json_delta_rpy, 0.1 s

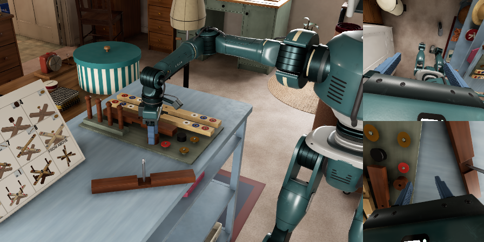R 343 -555 941, 0 0 -100, 87 49 0, 57. L 315 157 1264, 0 0 -100, 0 -100 0, 110. Base. Camera 1158 112 1604, -72 -49 -50, -57 82 2

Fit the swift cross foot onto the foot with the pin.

{"right": {"position": {"x": -16.3, "y": -17.6, "z": 4.8}, "rotation": {"roll": 0.0, "pitch": -0.1, "yaw": -3.0}}}
